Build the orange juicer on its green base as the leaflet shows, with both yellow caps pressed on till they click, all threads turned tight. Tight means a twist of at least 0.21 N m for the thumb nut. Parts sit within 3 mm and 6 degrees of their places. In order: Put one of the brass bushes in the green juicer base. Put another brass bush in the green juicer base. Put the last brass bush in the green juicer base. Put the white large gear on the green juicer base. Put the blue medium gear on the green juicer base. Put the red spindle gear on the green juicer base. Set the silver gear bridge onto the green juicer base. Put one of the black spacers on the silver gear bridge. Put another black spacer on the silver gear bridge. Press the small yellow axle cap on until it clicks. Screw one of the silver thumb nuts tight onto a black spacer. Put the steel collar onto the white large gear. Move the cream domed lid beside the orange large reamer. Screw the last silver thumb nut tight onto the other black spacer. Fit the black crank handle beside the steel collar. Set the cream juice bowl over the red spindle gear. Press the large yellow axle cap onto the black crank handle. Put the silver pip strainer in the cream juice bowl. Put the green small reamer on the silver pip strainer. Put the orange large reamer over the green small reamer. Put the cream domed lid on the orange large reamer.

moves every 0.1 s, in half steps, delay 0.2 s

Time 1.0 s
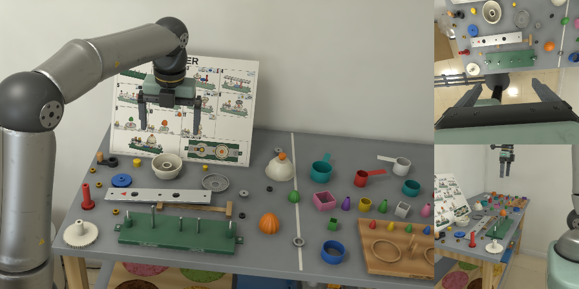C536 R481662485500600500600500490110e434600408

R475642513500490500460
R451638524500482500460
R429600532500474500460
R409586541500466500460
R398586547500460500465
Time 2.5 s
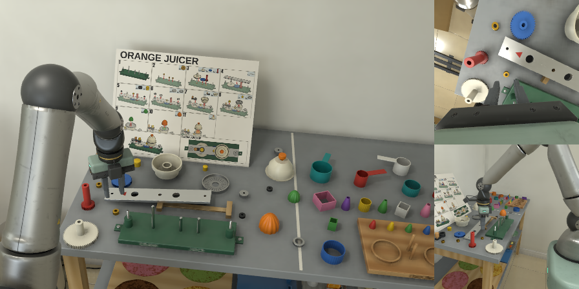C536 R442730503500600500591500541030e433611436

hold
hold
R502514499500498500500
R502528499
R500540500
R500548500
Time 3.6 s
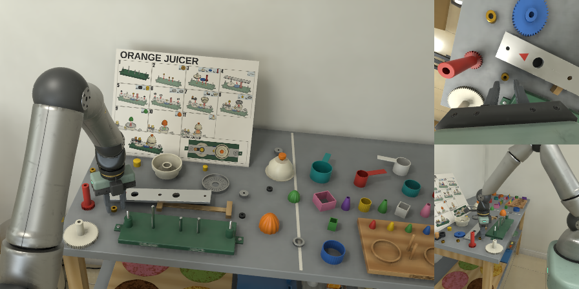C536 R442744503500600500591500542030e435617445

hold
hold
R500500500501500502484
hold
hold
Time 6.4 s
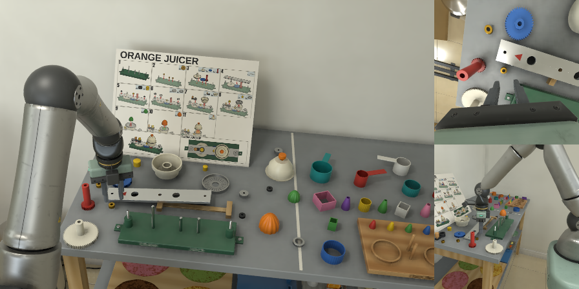C536 R440736506500600500597500524030e432614442

R496518506500514500500
hold
hold
R500512500
R500526500
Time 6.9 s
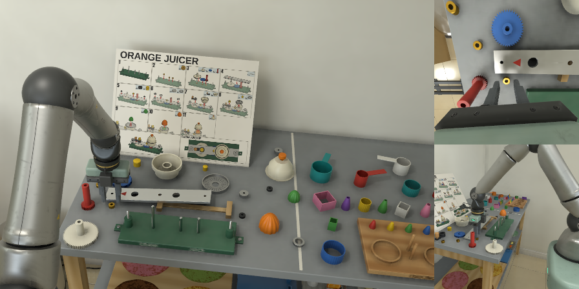C536 R438741509500600500600500499030e429618447

R500528500
R500520500
R500510500
R500504500
hold
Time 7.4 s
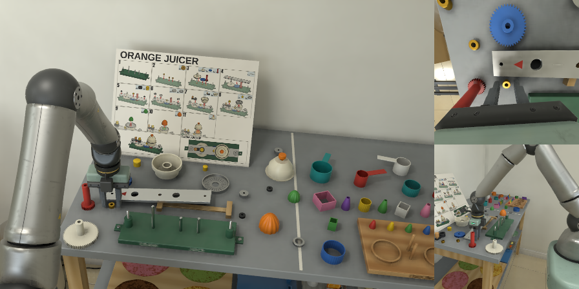C536 R438747509500600500600500500030e430620450

R500500500500502500484
hold
hold
hold
hold
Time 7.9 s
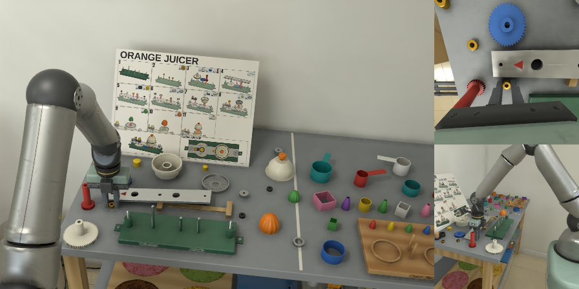C536 R438747509500600500600500499017e430620450

hold
R500486500
R500470500
R500448500
R502428499
R509416491
R523418483
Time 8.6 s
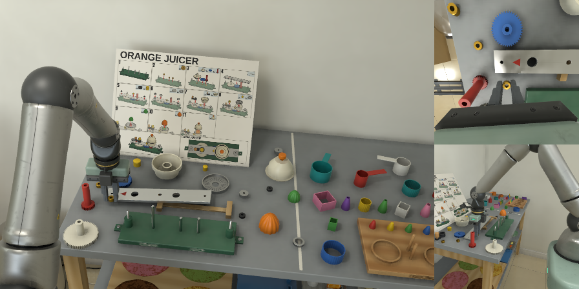C536 R438738509500600500600500499017e429617447

R545432469
R565450454
R581472440
R591492433500500500500
R586500438
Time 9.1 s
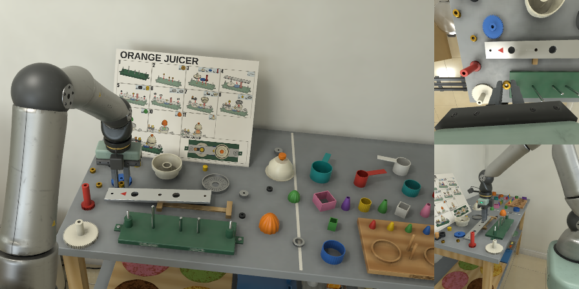C536 R450720501500600500600500499017e431608432

R573500448
R552500464
R531500477
R513500490
hold
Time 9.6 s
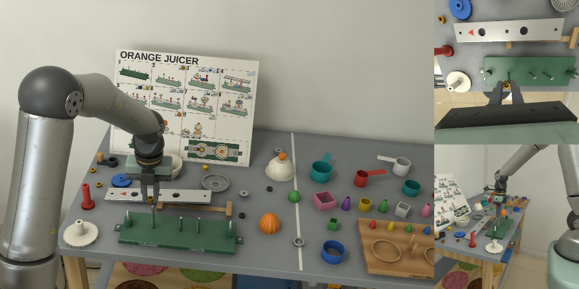C536 R469720487500600500600500499017e437605424

hold
hold
R500508500
R499516498
R499516498
R500512500
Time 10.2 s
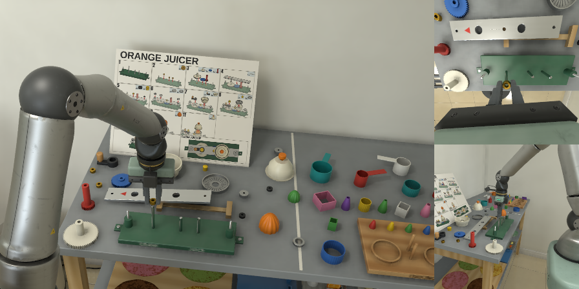C536 R470721486500600500600500499017e438605423

R500514500
R498520501
R500530500
R500540500
R500550500
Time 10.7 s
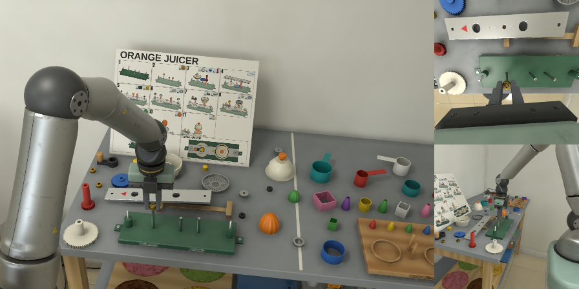C536 R470726486500600500600500499017e439606426

R500554500
R500552500
R500544500
R500530500
R500520500
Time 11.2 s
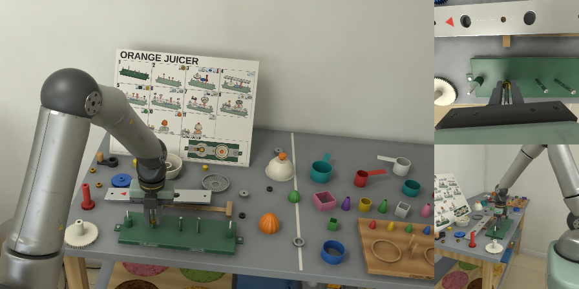C536 R470739486500600500600500499017e442611434

R500510500
hold
hold
R500500500500500500510
hold
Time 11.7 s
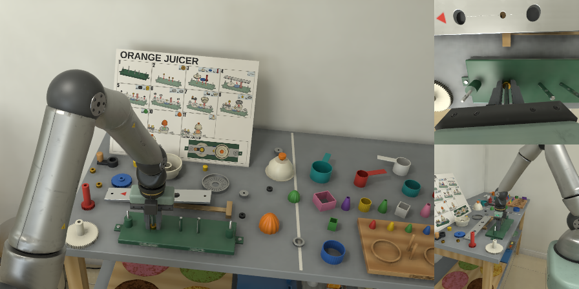C536 R470743486500600500600500499017e444613437

hold
hold
R500492500
R500480500
R500458500
R500434500
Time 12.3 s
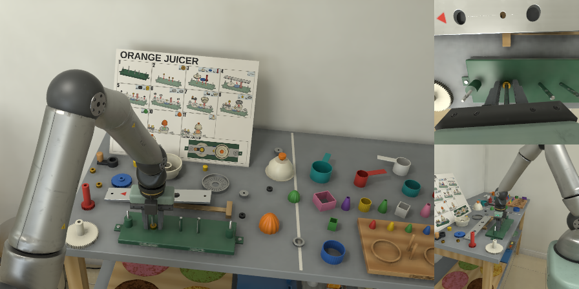C536 R470743486500600500600500499027e444613436

R500418500
R500412500
R494420507500498500500
R483438516
R467462534498496501503
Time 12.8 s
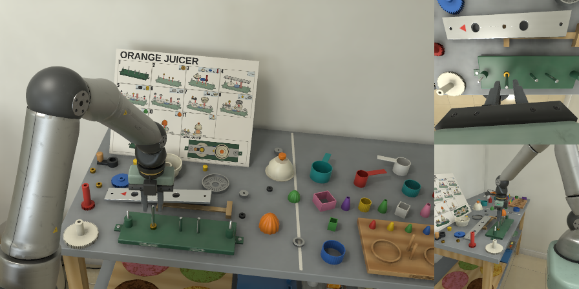C536 R470724486500600500600500499027e439606425

R447484554498494501500
R429498573500492500500
R419500584500490500500
R414510586500490500500
R413528589500490500500
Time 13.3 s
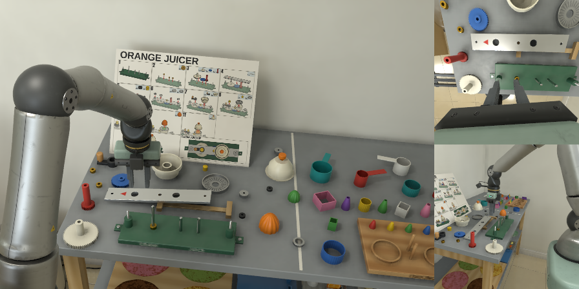C536 R458715498500600500600500504030e434606426

R414550588501492502500
R417572585503492501500
R426584574502492499500
R441588559502492499500
R463574540
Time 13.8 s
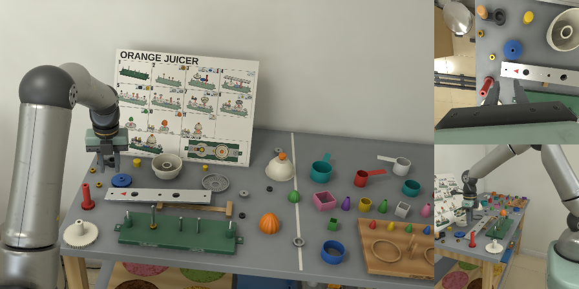C536 R434725522500600500599500513030e429617446

R483550521
R494528507
hold
hold
hold
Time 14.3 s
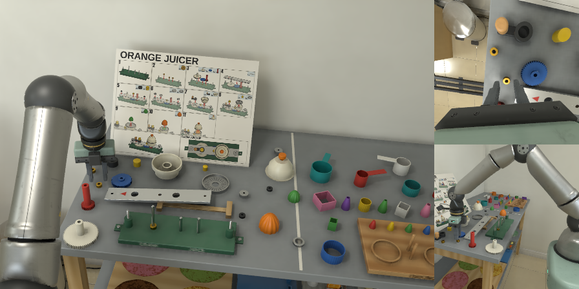C536 R425742531500600500599500516030e425629459

R502512499
R500524500
R500524500
R500518500500498500500
hold
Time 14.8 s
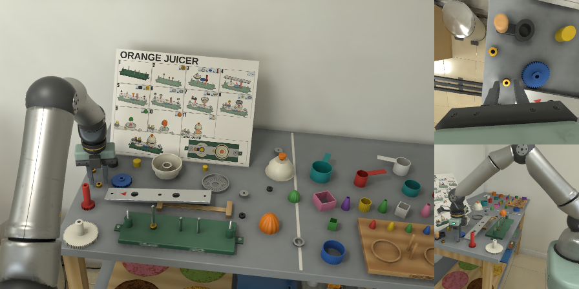C536 R425745531500600500599500516030e425630460

R500504500
R500500500500500500484
hold
hold
hold
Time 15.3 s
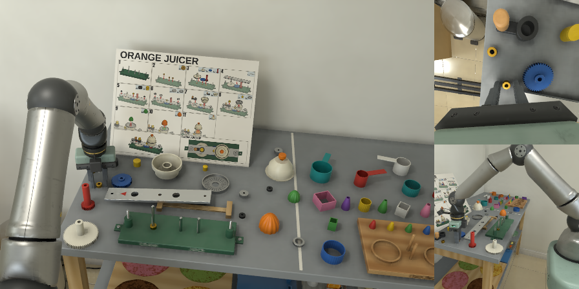C536 R425747531500600500599500517017e425631461

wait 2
R500488500
R501472497
R508448494
R520430487
R542424472
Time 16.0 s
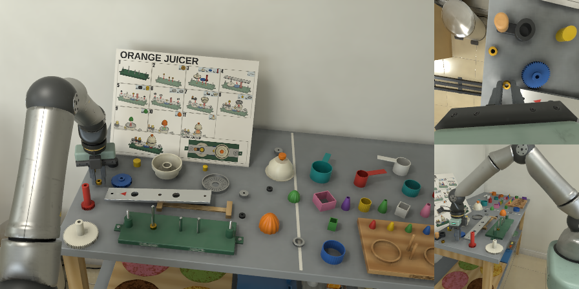C536 R425743531500600500599500517017e425630460

R565428458
R582446448
R591468440
R597486437
R599496437
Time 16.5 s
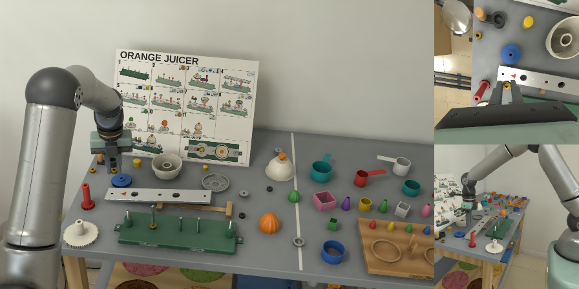C536 R441725521500600501599500517017e431617447

R599500437
R599500437
R599500437
R599500437
R599500437
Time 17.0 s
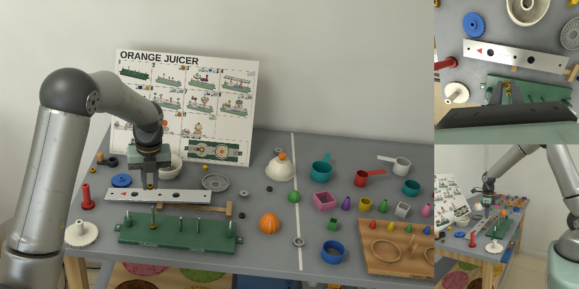C536 R469724503500600500599500517017e441612436

R595502438
R585502445
R573502452
R551510467
R530516480
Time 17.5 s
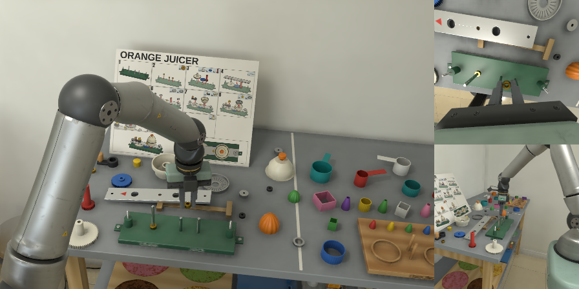C536 R495724487500600500599500517017e451611429

R514512492
hold
hold
hold
hold
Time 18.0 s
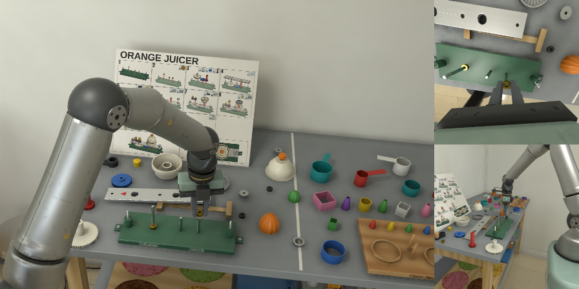C536 R501727483500600500599500517017e455612428

R500508500
R500516500
R500516500
R497512499
R497514499
R500518500
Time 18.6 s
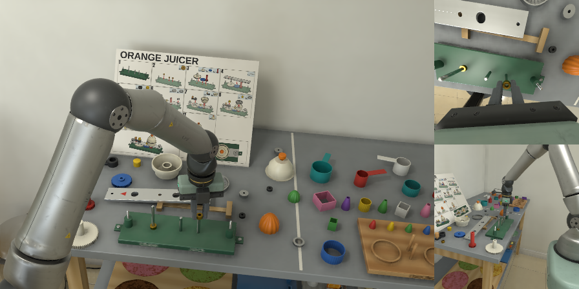C536 R501729483500600500599500517017e456613429

R500528500
R500538500
R500542500
R500538500
R500530500
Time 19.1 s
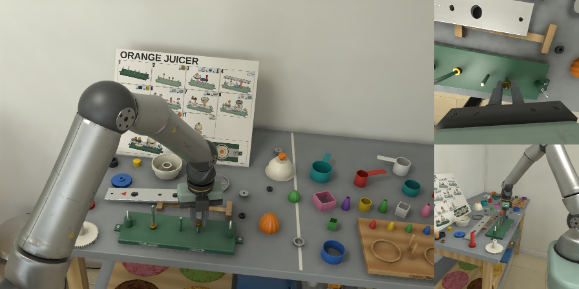C536 R500737483500600500599500517017e458615432

R500522500
hold
R500502500
hold
hold
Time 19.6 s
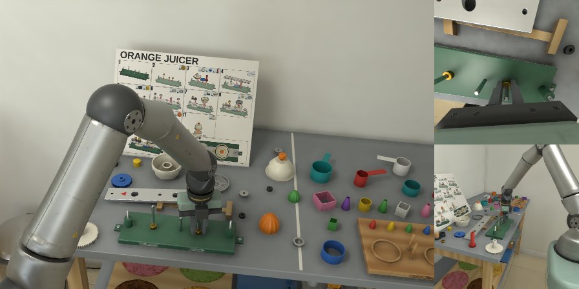C536 R500743483500600500599500517017e461618435

R500500500500500500510
hold
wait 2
R500492500
R500480500
R500462500
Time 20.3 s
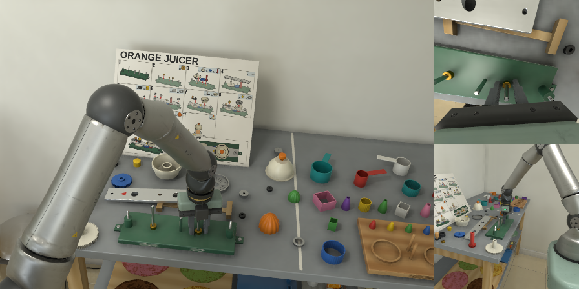C536 R500743483500600500599500517027e461619435

R500438500
R500430500
R500438500
R495458504
R485478511
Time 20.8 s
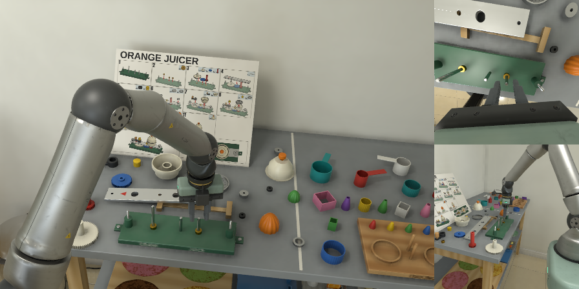C536 R500729483500600500599500517027e456613430

R469492525500500500503
R449500542
R429502558
R415500566
R409500571
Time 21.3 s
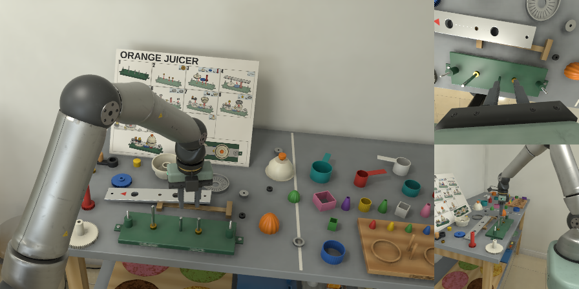C536 R491724490500600500599500517030e451611429

R406500574
R405500577
R404500575
R406500574
R408500574
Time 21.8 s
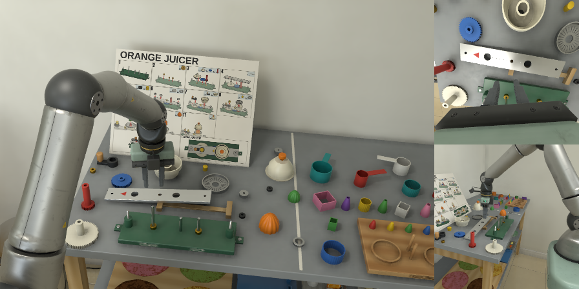C536 R466724510500600500599500517030e442614439

R406500574
R406502574
R408514574
R406532574
R411550570
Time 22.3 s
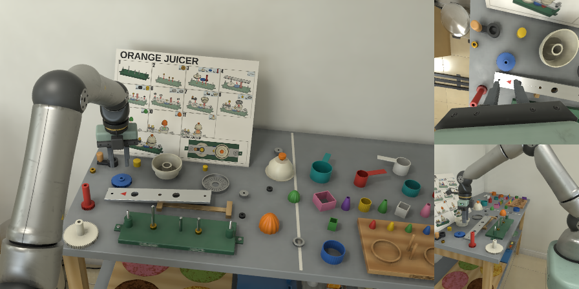C536 R439725531500600500599500517030e432621451

R422568561
R440566548
R462548532
R480524515501500502500
R493508505
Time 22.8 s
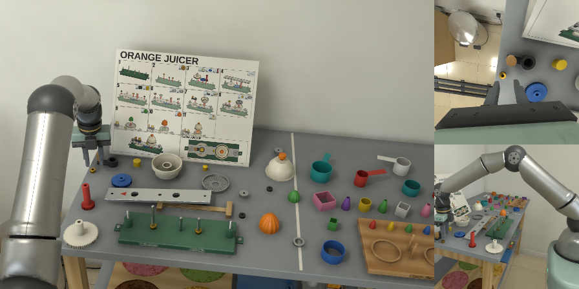C536 R418740547500600500599500517030e422638466

hold
hold
hold
R500512500
R500524500
R500526500
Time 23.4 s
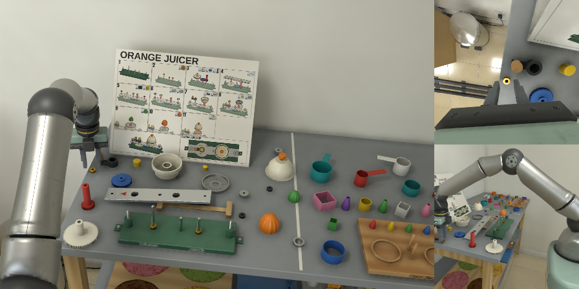C536 R417742548500600500599500517030e421641468

R500518500
R500510500
hold
hold
R500500500500500500484
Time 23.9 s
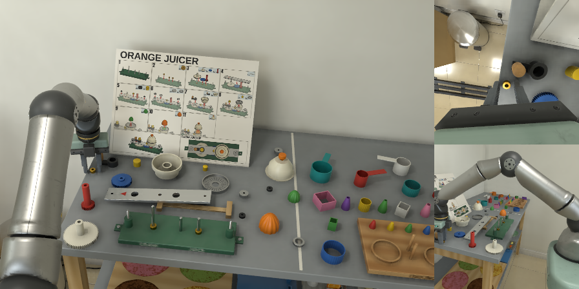C536 R417747548500600500599500517030e421643470

hold
hold
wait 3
R500486500
R502470499
R511446491
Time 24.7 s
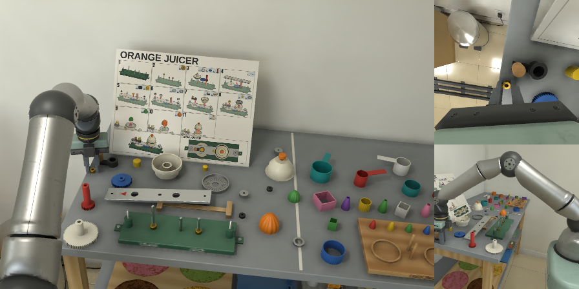C536 R417747548500600500599500517017e421643470

R523428479
R544420461
R563430444
R578454428
R585478421
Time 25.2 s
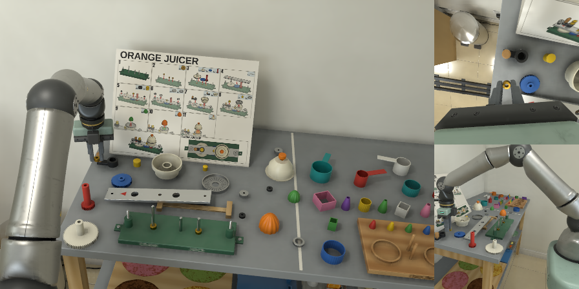C536 R424730542500600500599500517017e424632462

R591492418
R591498418
R591500418
R591500418
R591500418
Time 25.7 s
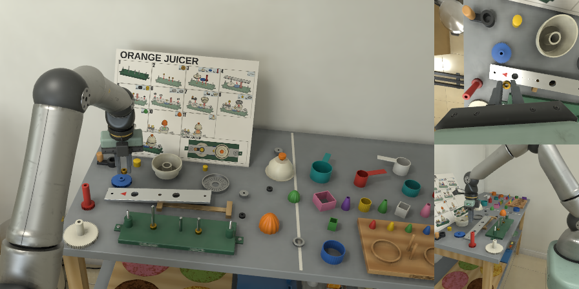C536 R448725520499600500599501517017e434618446

R591500418
R592500417
R590500421
R581500427
R568502437
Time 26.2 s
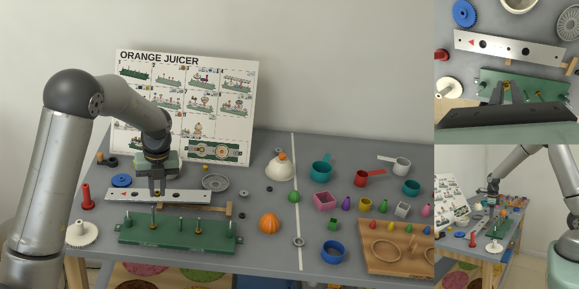C536 R474725497499600500599500517017e444611433

R548510455
R530516474
R515512489
R505504496
hold
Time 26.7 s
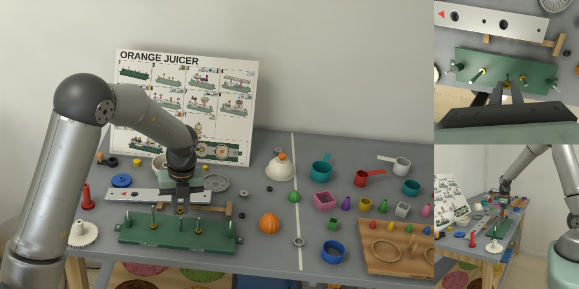C536 R488727484499600500599501517017e450610428

hold
R500508500
R498516501
R498516501
R500512500
R500512500
